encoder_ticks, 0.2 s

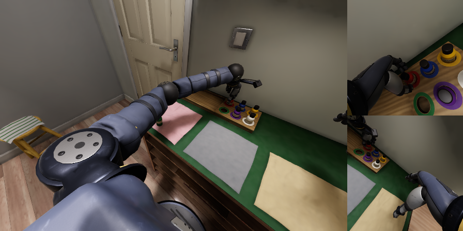R joints 107 45 -78 112 -102 90 -120, 520 -150 256, 0 0 -100, 100 10 0, 96, tips 15 -12 123, 21 106 124, 4 106 125, -13 107 122, -28 104 102. L joints 78 22 -68 58 50 -68 36, 753 173 64, 0 0 -100, -100 -2 0, 48, tips 15 -15 124, 24 -78 125, 7 -79 126, -10 -41 65, -21 -39 59. Torso joints 576. Base. Camera 110 54 489, 52 47 -72, 67 -74 0
3262,2564,1165,3320,882,3074,684,96,15,-12,123,21,106,124,4,106,125,-13,107,122,-28,104,102,2938,2300,1274,2704,2622,1277,2458,48,15,-15,124,24,-78,125,7,-79,126,-10,-41,65,-21,-39,59,576,0,0,2048

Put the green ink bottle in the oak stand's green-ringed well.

3264,2563,1166,3319,884,3076,684,96,15,-12,123,21,106,124,4,106,125,-13,107,122,-28,104,102,2985,2317,1266,2731,2659,1236,2453,48,15,-15,124,24,-78,125,7,-79,125,-10,-41,66,-22,-39,59,575,0,0,2048
